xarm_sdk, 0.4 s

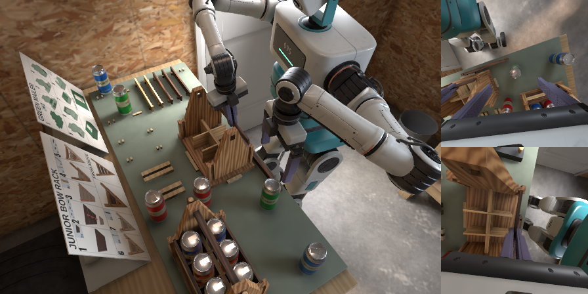R 338 30 145, -16 0 -99, -97 -19 16, 7. L 320 314 276, 0 0 -100, 0 100 0, 128. Base. Camera 631 749 967, -20 -59 -78, -95 32 0
right.set_servo_cartesian([338.4, 29.6, 145.4, 171.0, 1.5, -79.0])
right.set_gripper_position(45)
left.set_servo_cartesian([319.5, 313.6, 275.9, -179.9, 0.1, -179.9])
left.set_gripper_position(850)
base.move(0.0, 0.0, 0.0)

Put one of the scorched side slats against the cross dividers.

right.set_servo_cartesian([340.8, 26.6, 140.8, 171.3, 1.2, -78.1])
right.set_gripper_position(0)
left.set_servo_cartesian([319.5, 313.5, 276.1, -179.9, 0.1, -179.9])
